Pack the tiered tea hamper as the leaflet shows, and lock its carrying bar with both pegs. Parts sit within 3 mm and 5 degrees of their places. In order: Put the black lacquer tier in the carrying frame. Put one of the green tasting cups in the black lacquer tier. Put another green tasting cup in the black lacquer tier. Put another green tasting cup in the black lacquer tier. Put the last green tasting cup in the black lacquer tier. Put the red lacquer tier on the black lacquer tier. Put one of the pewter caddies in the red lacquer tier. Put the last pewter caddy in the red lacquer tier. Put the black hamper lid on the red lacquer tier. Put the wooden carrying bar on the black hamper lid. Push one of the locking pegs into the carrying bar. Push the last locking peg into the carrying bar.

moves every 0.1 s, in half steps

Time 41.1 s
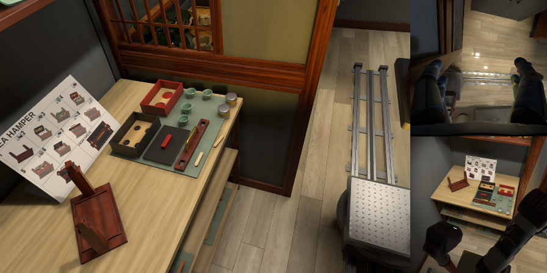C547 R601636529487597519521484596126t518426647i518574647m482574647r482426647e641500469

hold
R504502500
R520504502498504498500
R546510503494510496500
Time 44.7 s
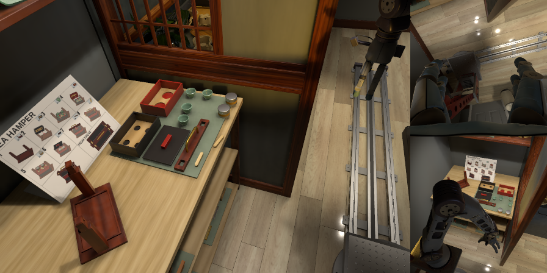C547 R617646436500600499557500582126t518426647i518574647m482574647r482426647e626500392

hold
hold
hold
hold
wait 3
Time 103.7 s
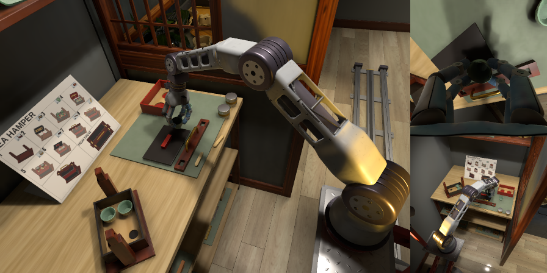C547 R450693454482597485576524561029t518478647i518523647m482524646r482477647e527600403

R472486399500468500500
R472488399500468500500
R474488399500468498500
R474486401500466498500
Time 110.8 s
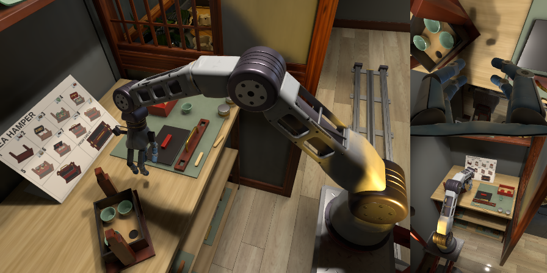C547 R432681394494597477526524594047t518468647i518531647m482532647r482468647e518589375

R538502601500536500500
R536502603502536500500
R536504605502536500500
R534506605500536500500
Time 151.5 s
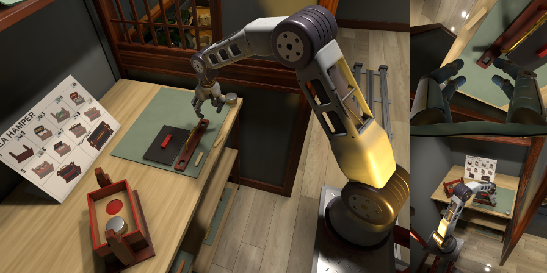C547 R486687464495599514405500468052t519466646i518534646m482535646r482466646e544578393

R556512593506502502500
R556512593506502502500
R558510593508502502500
R558510591
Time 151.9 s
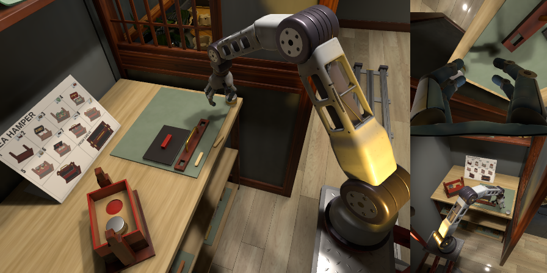C547 R498689485494598519405500469052t519466646i518534646m482535646r482466646e549582403

R556512591506502502500
R554516589506502502500
R544522569506500502500
R525534541504500500500
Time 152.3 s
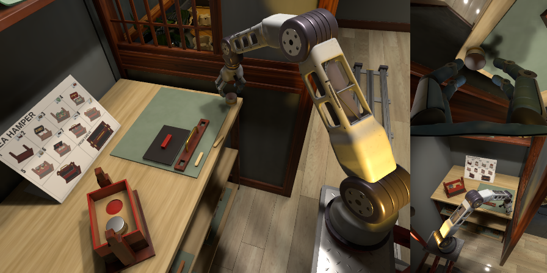C547 R508694502493597522405499469052t519466646i518534646m482535646r482466646e553589413

R510530520
hold
hold
hold
hold
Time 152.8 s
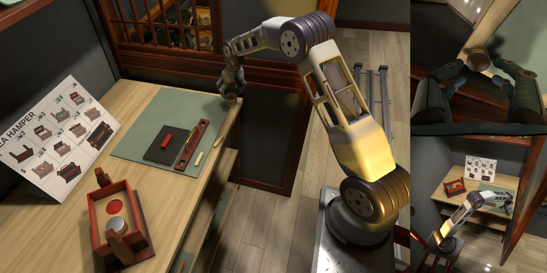C547 R509696503493597522405500470052t519466646i518534646m482535646r482466646e553591415

R500500500
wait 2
R500518500
R500536498
R500542498
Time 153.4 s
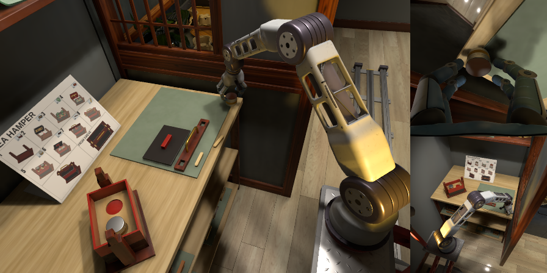C547 R509701503493597522405500470052t519466646i518534646m482535646r482466646e552592416

R500536498
R500522500
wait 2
Rt500501500i500499500m500499500r500501500
Rt500504500i500495500m500495500r500504500
hold
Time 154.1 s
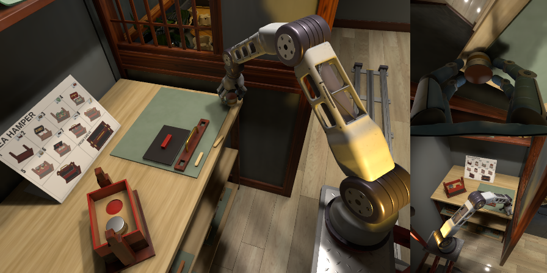C547 R509705503493597522405500470048t519468646i518532646m482532646r482468646e551594418

Rt500504500i500495500m500495500r500504500
Rt500504500i500495500m500495500r500504500
Ri500495500m500495500r500504500
Rt500504500i500495500m500499500r500504500
Rt500501500i500497499m500497499r500502500
Rt500504499i500492498m500492498r500507498
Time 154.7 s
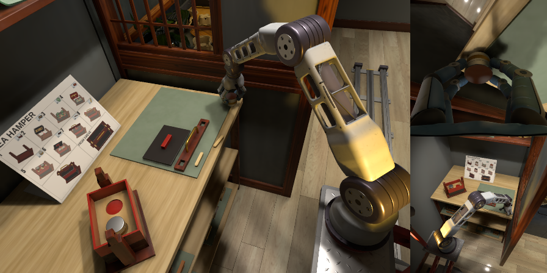C547 R509705503493597522405500470040t519472646i518528647m482529647r482471646e551594418

Rt500508498i500487496m500486496r500512497
Rm500487497r500513497
hold
R500496500t499508498r500513497
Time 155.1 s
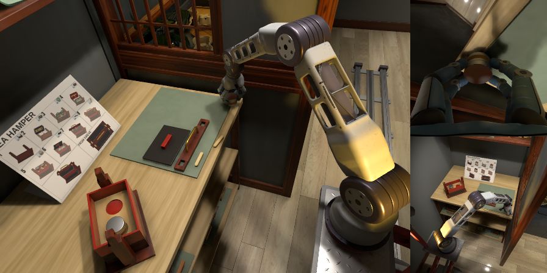C547 R509705503493597522405500470038t519472646i518526646m482527646r482472646e551594418

R500472498
R494448492
R475442465
R457452435
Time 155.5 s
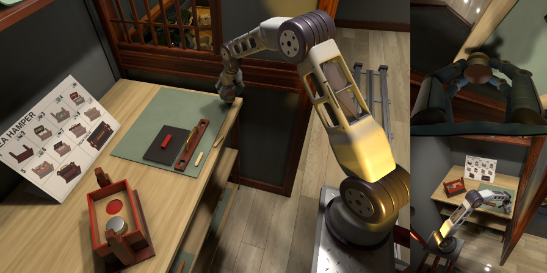C547 R505695498493597522405500470038t518472646i518526646m482527646r482472646e552589413

R446462419
R444474413500498500500
R442480411
R442480411
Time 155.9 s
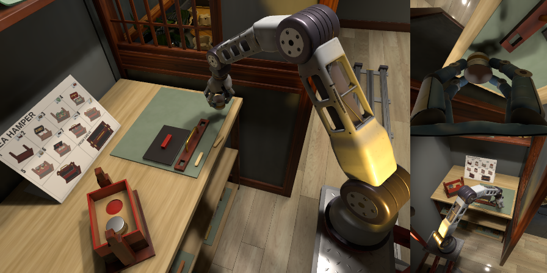C547 R493690479493597523405500469038t518472646i518526646m482527646r482472646e548581401

R442482411498498500500
R442480411
R442480413
R442480413500498500500
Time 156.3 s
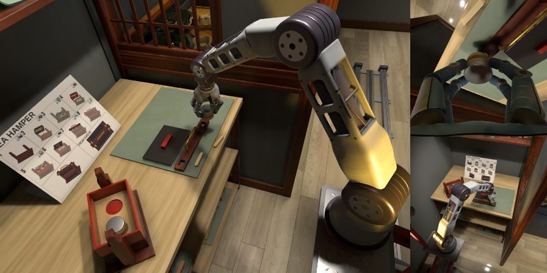C547 R481686459493597522405500468038t518472646i518526646m482527646r482472646e545577390

R444482411
R444480411498498500500
R442480411
R442480411498498500500
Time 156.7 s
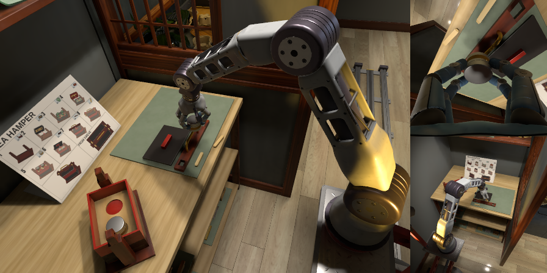C547 R468681440493597522406500467038t518472646i518526646m482527646r482472646e541574380

R442482413
R442480413
R442480411500498500500
R442480411
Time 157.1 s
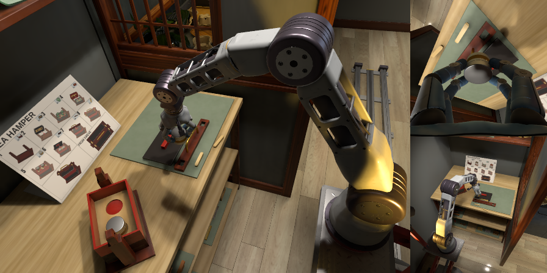C547 R456677421493597522406501466038t518472646i518526646m482527646r482472646e537573372

R440482413498498500500
R440482413
R442482413
R440482413500498502500
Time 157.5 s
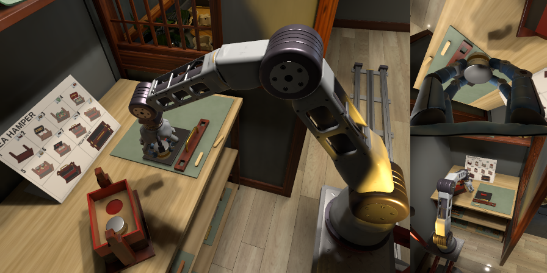C547 R443673402493597522406501465038t518472646i518526646m482527646r482472646e532575364

R438482413
R438482413498498500500
R438486415
R436486417
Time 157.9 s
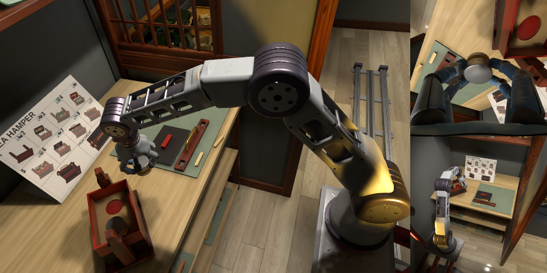C547 R429670383492597521407501464038t518472646i518526646m482527646r482472646e524579356

R432488417500498500500
R430490420
R426496424
R425506434498498502500
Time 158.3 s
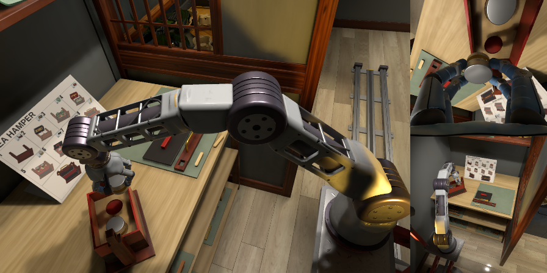C547 R414668366492597521407501463038t518472646i518526646m482527646r482472646e513589349

R441530453
R461550477500498500500
R480554494
R492548504
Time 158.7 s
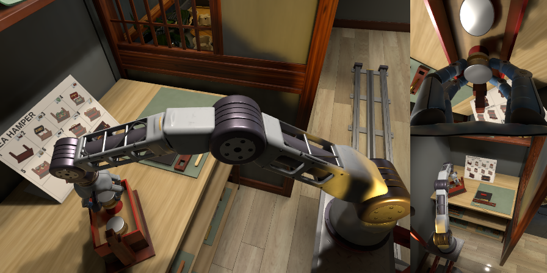C547 R406678361492597521408501462038t518472646i518526646m482527646r482472646e505599346

R498526504
R498510502
hold
hold
Rt500509498i499489498m499489498r499513497
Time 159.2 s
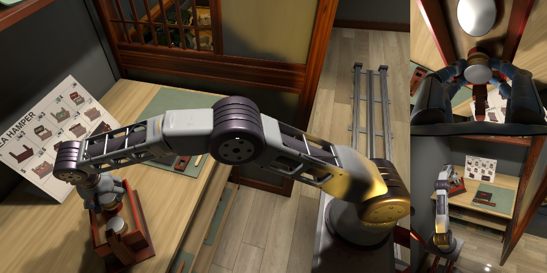C547 R406681362492597521408501462038t518472646i518526646m482527646r482472646e504600346

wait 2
Ri499488497m499487497r499512497
Ri499487497m499487497r499512497
hold
R502502500
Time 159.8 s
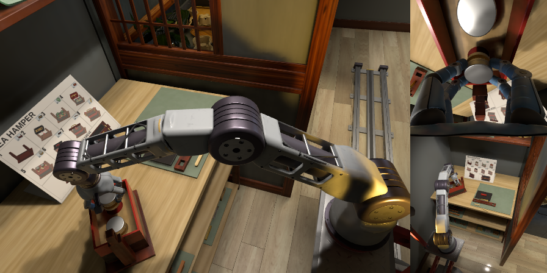C547 R406681362492597521408500462037t519473646i518527647m482527647r482473646e504600346

R500512500498500502500
R500524500
R500526500
R500522500i499488497m499487497r499512497
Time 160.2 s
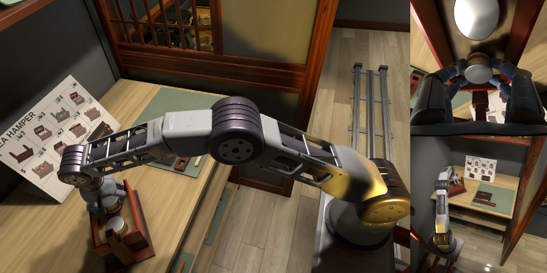C547 R406686362491598520408499462037t519473646i518527647m482527647r482473646e504601347

R500518500i499488497m499487497r499512497
R500514500i499487497m499487497r499512497
R500508500i499487497m499487497r499512497
Ri499487497m499487497r499512497
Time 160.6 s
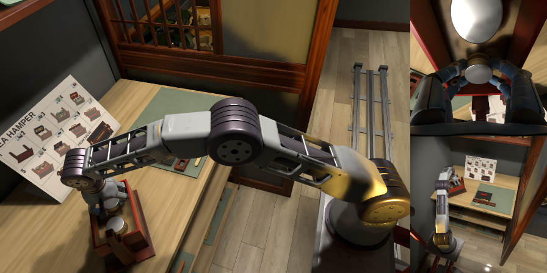C547 R406688362491598520408499462039t519473646i518527647m482528647r482472646e503602347

Ri499487497m499487497r499512497
Ri499487497m499487497r499512497
Ri499487497m499487497r499512497
Ri499487497m499487497r499512497
Ri499487497m499487497r499512497
Ri499487496m499487497r499512497
Ri499487496m499487497r499512497
Ri499487496m499487496r499512497
Rt500506498i499491498m499490498r499509498
Rt500502499i500497499m500497499r500503499
Rt500499500i500501500m500501500r500499500
hold
Rt500499500i500501500m500501500r500499500
Rt500499500
Rt500497500i500503500m500503500r500497500
Rt500496500i500504500m500504500r500496500
Rt500497500r500497500
Rm500502500
R500496500
R500472498
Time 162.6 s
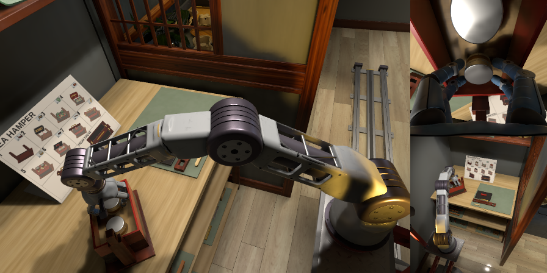C547 R406688362491598520408499462049t519468646i518532647m482533647r482467646e503601347

R502442496498502500500
R506416488498508502500
R508406482496514504500
R508408482492522506500
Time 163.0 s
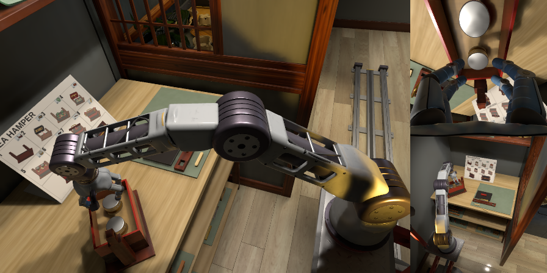C547 R407672359490598519406497467049t519468646i518533647m482533647r482467646e507596346

R508420486490532508500
R508430490490536508500
R508438496490536508500
R510456512488534510500
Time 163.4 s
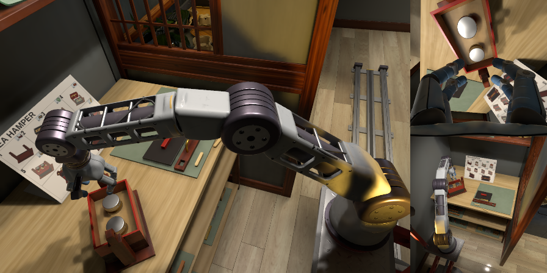C547 R409655357488598514401488496049t519468646i518533647m482533647r482467646e512590347

R513474524488534510500
R515490534490536510500
R515500540490536510500
R519504546490534510500
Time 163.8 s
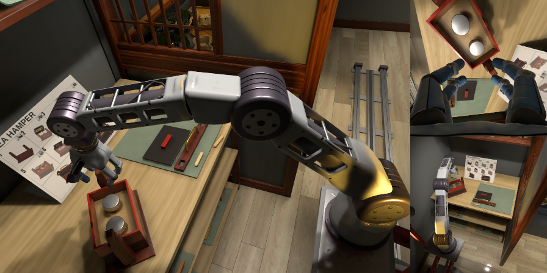C547 R411653363483598510404482520049t519468646i518533647m482533647r482467646e516586350

R517512548488534508500
R517516552488534510500
R517520554490534510500
R519520554490534510500
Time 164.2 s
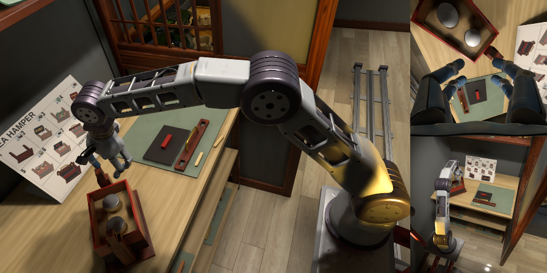C547 R415656374478597507414478545049t519468646i518533647m482533647r482467646e521581355

R517524556490536510500
R519524556490536510500
R519528556490534508500
R517528558490534510500
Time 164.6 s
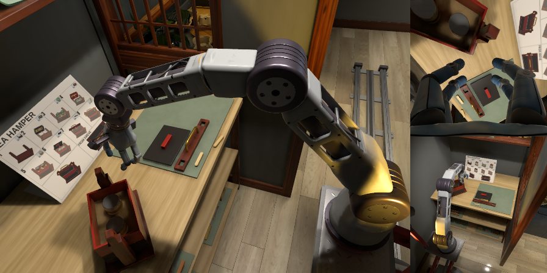C547 R419662388473596506433477571049t519468646i518533647m482533647r482467646e526579362

R517528558490534510500
R519530558490534510500
R519534558488536510500
R519532558488536510500
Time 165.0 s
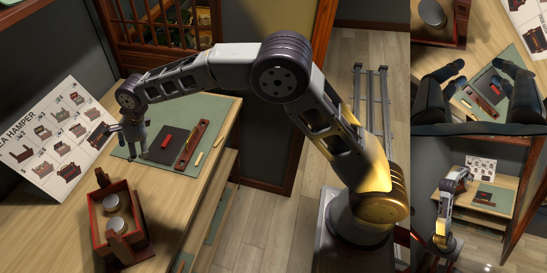C547 R423668399468594506453478586049t519468646i518533647m482533647r482467646e528578366

R517534560490534510500
R517532560490534510500
R519534560490536508500
R519534560490536508500
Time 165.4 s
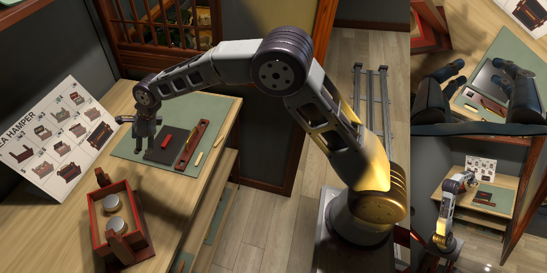C547 R426675412463592508479483596049t519468646i518533647m482533647r482467646e529579372

R519534560490534510500
R519534562490534510500
R519536564490534510500
R519536564490536510500
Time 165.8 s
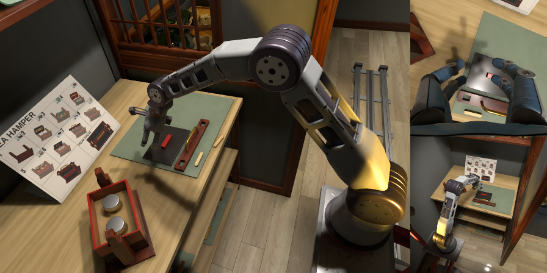C547 R430683426459590511506490599049t519468646i518533647m482533647r482467646e530581378

R521536566490536510500
R519540566490534510500
R517544562492530508500
R513544542494522506500
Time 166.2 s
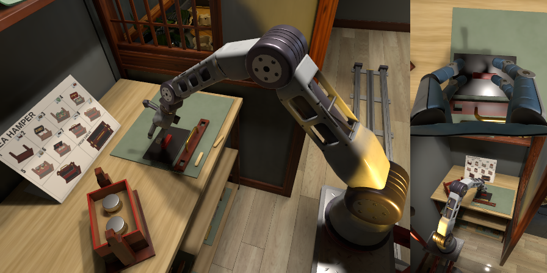C547 R434691440456588516531499595049t519468646i518533647m482533647r482467646e529585386

R509542524498512504500
R504526510500506502500
hold
hold
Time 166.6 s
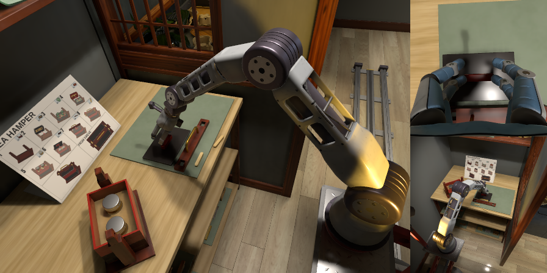C547 R436697443455588517537501593049t519468646i518533647m482533647r482467646e528587388

hold
Rt500496501i500504500m500504500r500496501
Rt500492501i500507500m500507500r500493501
Rt500490500i500510500m500510500r500490500
Rt500489500i500512500m500511500r500489500
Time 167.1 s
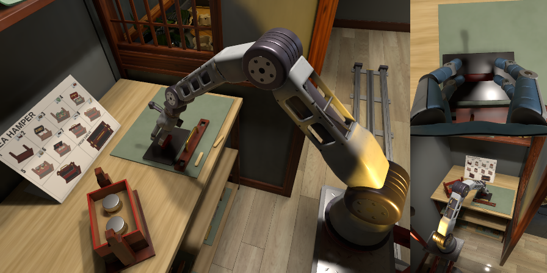C547 R436697443455588517537501593062t519460647i518539647m482539647r482461647e528587388

Rt500492500m500509500r500491500
Rt500495500i500506500r500494500
hold
hold
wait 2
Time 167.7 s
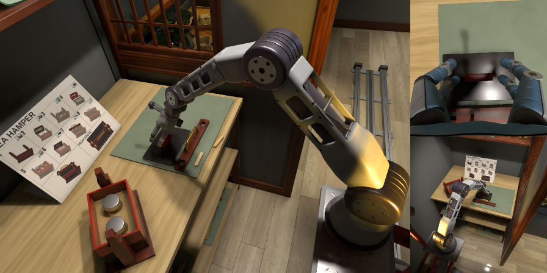C547 R436697443455588517537501593079t519452647i518548647m482547647r482452647e528587388

R498516500
R498530500
R500534498
R500526500
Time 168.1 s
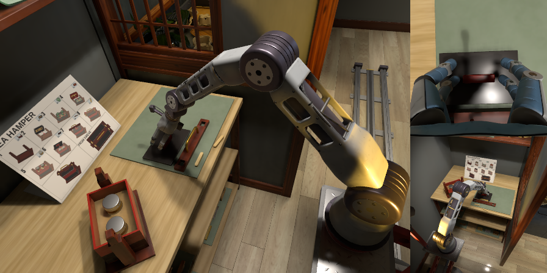C547 R435702443455588517537501593079t519452647i518548647m482548647r482452647e526589389

R500518500
hold
hold
hold
Rm500490500r500508500
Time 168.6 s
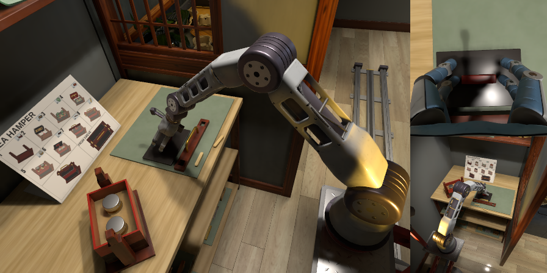C547 R435704443455588517537501593079t519452647i518548647m482547647r482452647e525591390

Rm500486500r500514500
Rm500487500r500514500
Rm500487500r500513500
Rm500486499r500515499
Rr500515498
Rm500486498
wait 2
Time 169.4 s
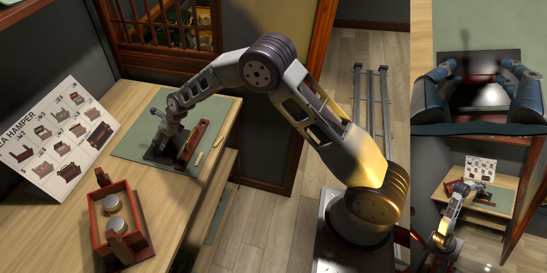C547 R435704443455588517537501593079t519452647i518548647m482541647r482460647e525590390

R500474498500498500500
R498444492500496500500
R495424466500492500500
R495422438500486498500
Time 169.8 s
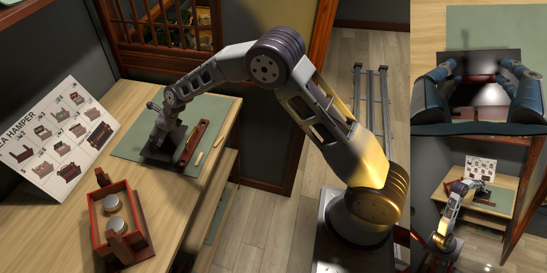C547 R435692438455588515533501595079t519452647i518548647m482541647r482460647e529586386

R492424422502480500500
R492432416502478500500
R492436410502478500500
R490436410502478500500
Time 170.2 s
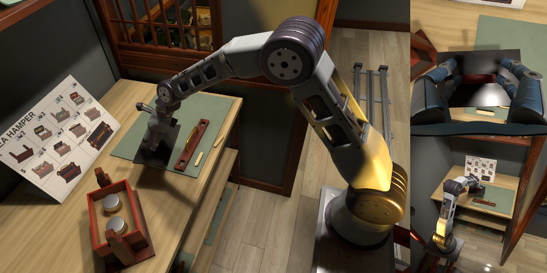C547 R433677419452587510517498599079t519452647i518548647m482541647r482460647e535576376

R488438410502478500500
R484440410500478500500
R482444408500476500500
R478448408502476500500
